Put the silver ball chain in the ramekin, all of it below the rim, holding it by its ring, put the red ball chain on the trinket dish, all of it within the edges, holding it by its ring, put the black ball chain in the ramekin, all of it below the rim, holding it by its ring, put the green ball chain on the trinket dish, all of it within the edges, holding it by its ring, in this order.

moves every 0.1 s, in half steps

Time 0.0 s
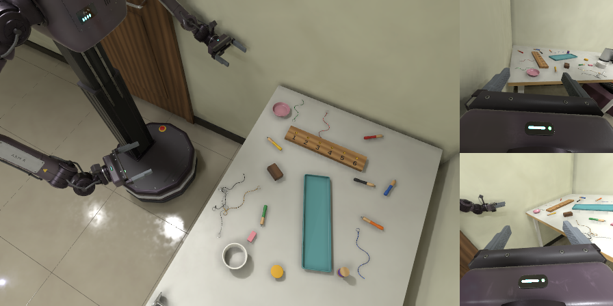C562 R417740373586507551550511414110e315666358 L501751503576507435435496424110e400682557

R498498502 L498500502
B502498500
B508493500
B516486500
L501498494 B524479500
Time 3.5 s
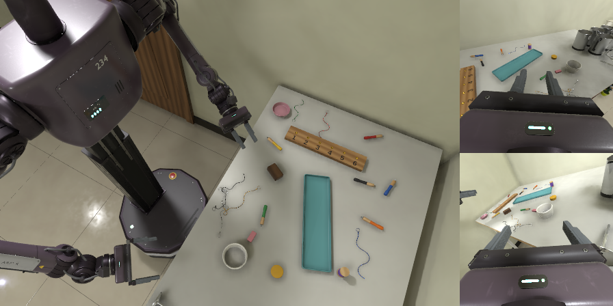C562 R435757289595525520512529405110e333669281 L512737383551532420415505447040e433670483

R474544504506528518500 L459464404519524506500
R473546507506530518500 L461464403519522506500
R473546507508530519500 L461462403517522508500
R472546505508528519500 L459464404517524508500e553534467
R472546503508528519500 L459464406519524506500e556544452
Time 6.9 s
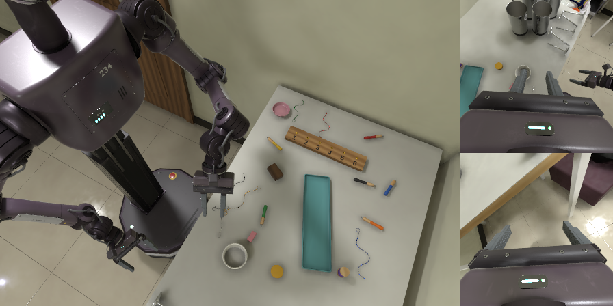C562 R412802293557573462424529441110e329689311 L483717312496574433400500506040e478697426

R498548500e504546502 L498548502e498542504
R498548502e506546503 L498550502e496542504
R498542502e502542502 L498544502e498540502
R500540502e500540500 L498540502e500540500
R500540502e500542500 L498538504e500540500
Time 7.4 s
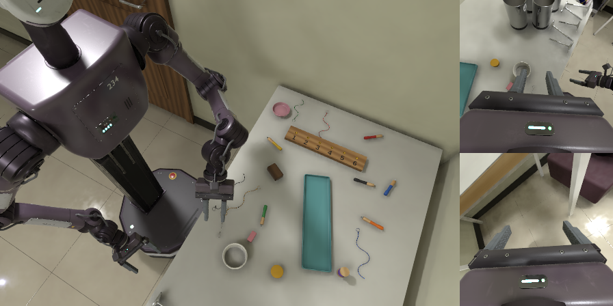C562 R412815293557573462424529441110e330701312 L483730312496574433400500506040e477708427

R500540502e502542500 L498540502e500540500
R498538502e500540498 L500538502e500540498
R498536502e498538498 L500536502e502540498
R498538502e500540500 L498538502e502540500
R498538502e500540500 L498538502e500540500
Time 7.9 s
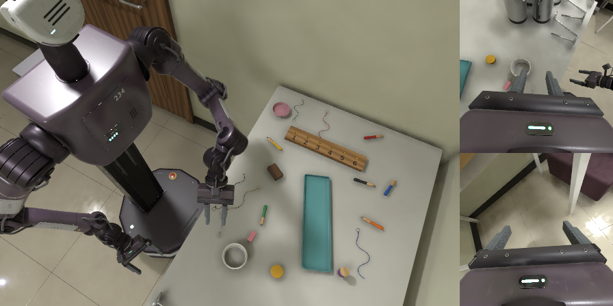C562 R412826293557573462424529441110e329712312 L483741312496574433400500506040e477719427

R500540502e502542500 L498540502e500540500
R500538500e500540500 L498538502e500540500
R500536500e500538498 L500538502e502540498
R498538502e500540498 L500538502e500540498
R498540502e502542500 L498540502e500540500
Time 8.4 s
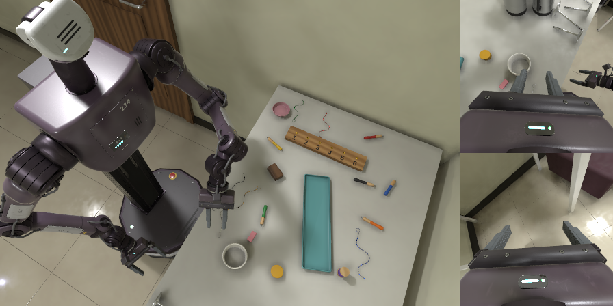C562 R412837293557573462424529441110e329723311 L483752312496574433400500506040e477730426

R500540502e500542502 L498540502e500540500
R500538502e500540500 L498538502e502540500
R500536502e500540498 L500536502e502540498
R498540500e500540500 L500538502e500540500
R498540500e500540500 L498538502e500540500
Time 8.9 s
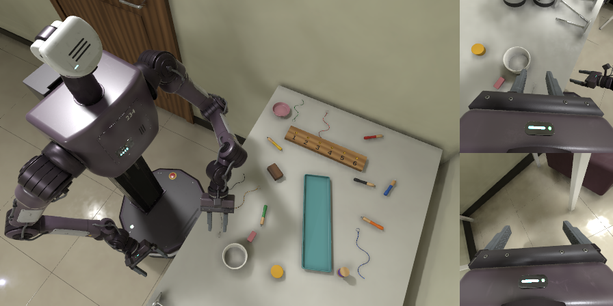C562 R412848293557573462424529441110e330735312 L483763312496574433400500506040e477741427

R500538502e500540500 L498540502e500540500
R500538502e500540498 L500538502e500540498
R498534502e498538498 L500534502e502540496
R500526500e491532495 L498524502e505538493
R500516500e494522497 L498514502e506524495
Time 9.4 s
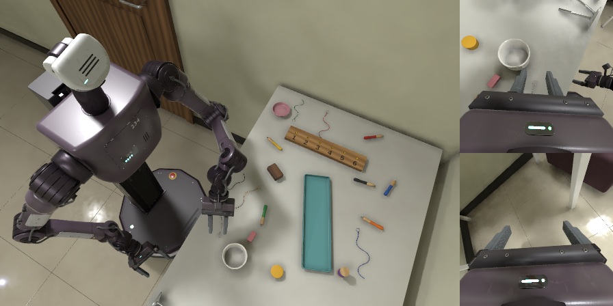C562 R412857293557573462424529441110e329745311 L483772312496574433400500507040e478752426

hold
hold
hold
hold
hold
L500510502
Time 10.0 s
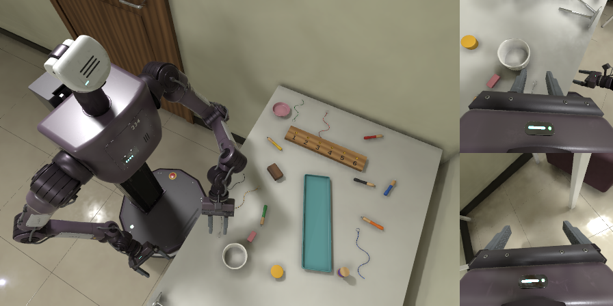C562 R412857293557573462424529441110e328746311 L483773312496574433400500506040e478753426

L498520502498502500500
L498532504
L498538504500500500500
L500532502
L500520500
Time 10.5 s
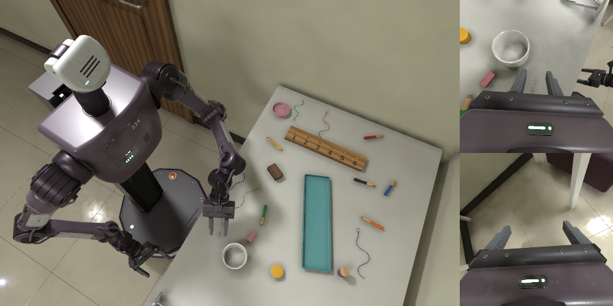C562 R412857293557573462424529441110e329746311 L483780312495574433400500507040e475754429

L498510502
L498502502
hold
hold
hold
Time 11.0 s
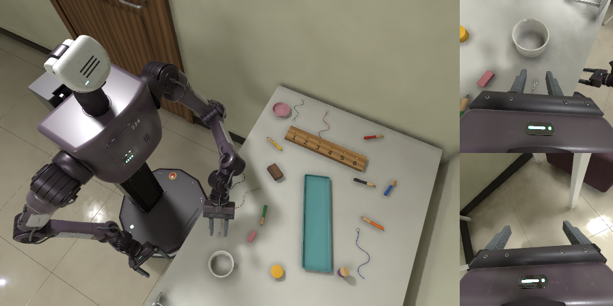C562 R412857293557573462424529441110e329746311 L483782312495574433400500507040e475755430

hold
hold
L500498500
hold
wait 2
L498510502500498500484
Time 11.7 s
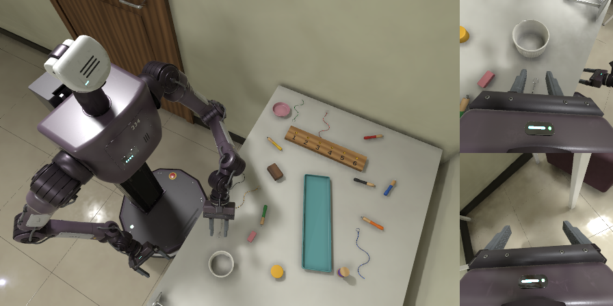C562 R412857293557573462424529441110e329746311 L483782312495574433400500507040e475755430

L498522502500496500500
L498534502500494500500e479510512
L498540502500494500500e477510512
L498534502
L498526502
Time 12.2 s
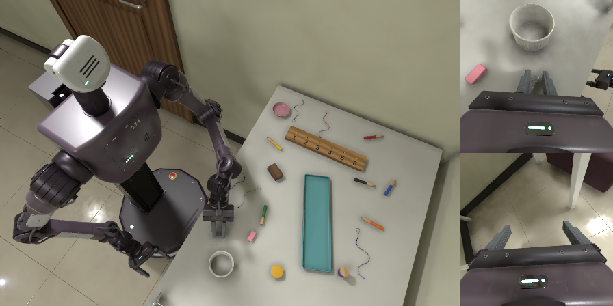C562 R412857293557573462424529441110e329746311 L482791312498574433400500503024e471756432

L500518502
L498512502
L498512502500498500500
hold
hold
hold
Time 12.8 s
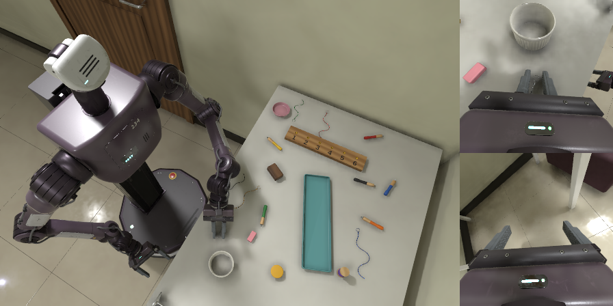C562 R412857293557573462424529441110e329746311 L483792312498573432400500502024e470756434

L498508502
L498504502502500500497
L498502502
hold
hold
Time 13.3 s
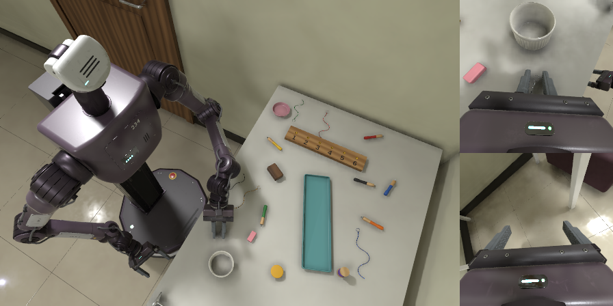C562 R412858293557573462424529441110e329746311 L483792312498573432400500502024e470756434

hold
L500502502502500500497
hold
L500502502500500500497
hold
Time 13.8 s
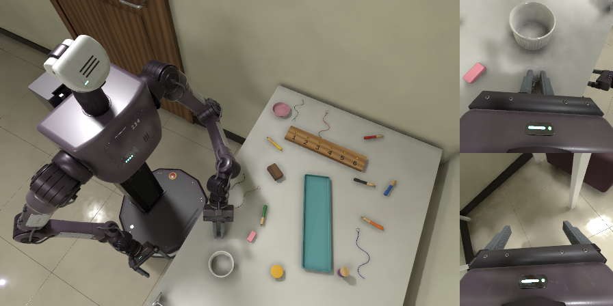C562 R412857293557573462424529441110e329746311 L483792312498574432400500502015e470756433

L500502502500500500497
hold
hold
L498490502500500500496
L498474502500500500509
L500446502e510498483
